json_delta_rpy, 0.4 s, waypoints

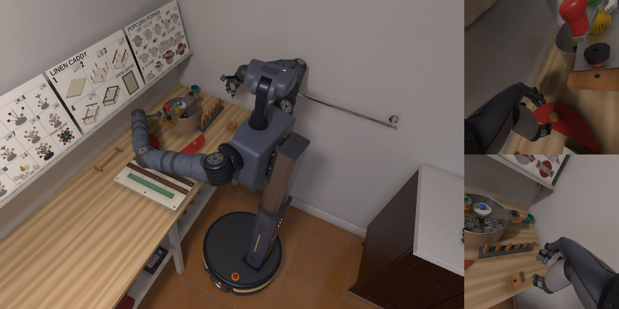R 410 -315 1123, 0 0 -100, 85 -53 0, 28, tips 15 25 124, 24 68 125, 6 69 125, -10 41 66, -21 39 59. L 712 73 934, 0 0 -100, -82 57 0, 40, tips 15 -20 124, 24 -74 125, 6 -74 125, -10 -40 66, -22 -39 59. Base. Camera -334 761 2090, 36 -56 -75, -79 -60 7

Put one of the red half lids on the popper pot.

{"right": {"position": {"x": 0.0, "y": 0.2, "z": 0.2}, "grip": 0.29, "thumb": {"thumb_x": 0.1, "thumb_y": -0.4, "thumb_z": 0.0}, "index": {"index_x": 0.0, "index_y": 0.8, "index_z": 0.0}, "middle": {"middle_x": 0.0, "middle_y": -0.1, "middle_z": 0.0}, "ring": {"ring_x": 0.0, "ring_y": 0.1, "ring_z": -0.2}, "little": {"little_x": 0.3, "little_y": -0.1, "little_z": -0.1}}, "left": {"position": {"x": -1.0, "y": -0.1, "z": -35.3}, "rotation": {"roll": -0.1, "pitch": -0.2, "yaw": 0.1}, "grip": 0.42, "thumb": {"thumb_x": 0.1, "thumb_y": 0.6, "thumb_z": 0.0}, "index": {"index_x": 0.0, "index_y": -0.2, "index_z": 0.0}, "middle": {"middle_x": 0.0, "middle_y": -0.4, "middle_z": 0.1}, "little": {"little_x": 0.2, "little_y": 0.1, "little_z": 0.0}}}
